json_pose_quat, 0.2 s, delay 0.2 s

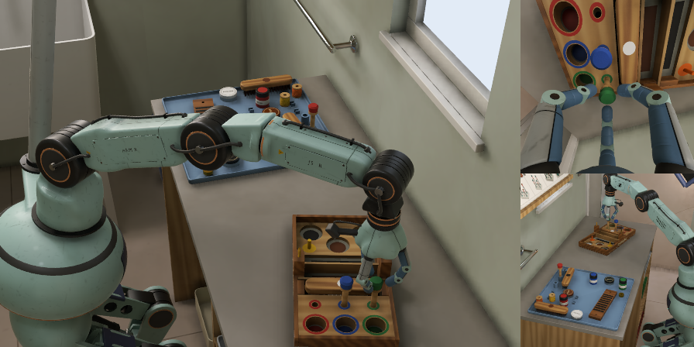R 476 -470 107, 1 0 -100, 83 56 1, 35, tips 0 -26 146, 22 13 146, -22 12 146. Base. Camera -55 -1416 1189, 24 75 -61, 95 -30 0
{"arm": {"position": [0.476, -0.470, 0.107], "rotation": [0.004, 0.469, 0.883, 0.002], "gripper": 0.035, "thumb": [0.000, -0.026, 0.146], "index": [0.022, 0.013, 0.146], "middle": [-0.022, 0.012, 0.146]}, "base": [0.000, 0.000, 0.000]}

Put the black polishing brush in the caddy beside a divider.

{"arm": {"position": [0.483, -0.415, 0.146], "rotation": [0.005, 0.485, 0.875, 0.002], "gripper": 0.066, "thumb": [0.000, -0.041, 0.147], "index": [0.036, 0.020, 0.146], "middle": [-0.036, 0.021, 0.147]}}
